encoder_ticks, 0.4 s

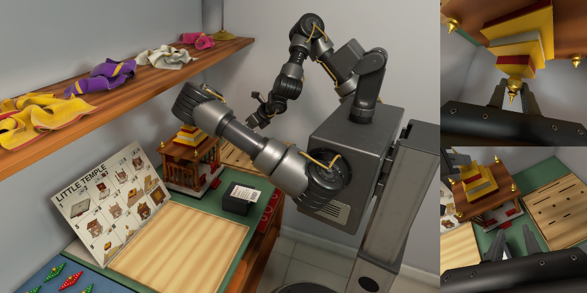R joints 136 2 -118 134 -66 -13 -140, 487 -95 309, 64 -4 -77, -6 -100 0, 34. L joints 114 10 -117 89 -36 -21 -36, 720 -1 322, 75 -34 -57, 41 91 -1, 28. Torso joints 724. Base. Camera -89 866 884, 51 -69 -51, -80 -60 0
3600,2071,702,3568,1295,1904,454,34,3345,2162,714,3055,1638,1806,1643,28,724,0,0,2048

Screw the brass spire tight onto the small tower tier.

3600,2071,702,3568,1295,1905,454,34,3319,2237,700,3026,1806,1980,1391,24,723,0,0,2048
